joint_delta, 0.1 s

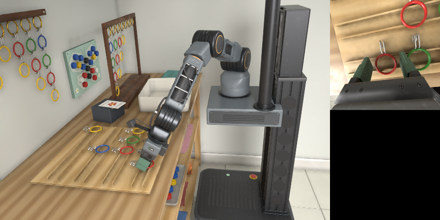R joints -68 60 68 -38 47 94, 367 535 39, 49 0 -87, 0 -100 0, 67. Torso joints 469. Base. Camera 93 1307 580, 22 -89 -40, -98 -21 -7

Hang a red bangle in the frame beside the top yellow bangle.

R501508493499498500495 B500500500
